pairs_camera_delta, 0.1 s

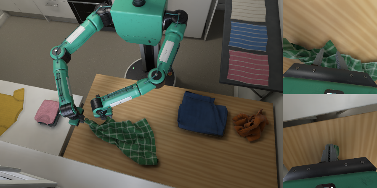R -395 182 1208, 9 44 89, 23 -88 41, 2. L -228 156 1211, 10 43 90, 98 -17 -2, 38. Base. Camera 1984, -9 -43 -90

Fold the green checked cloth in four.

R: position x=+0 y=+0 z=+0 rotation rx=+0.0 ry=-0.1 rz=+0.0 grip=-2 | L: position x=+0 y=+2 z=+9 rotation rx=-0.1 ry=-0.6 rz=-1.4 | base forward=+0 left=+0 turn_left=+0.0
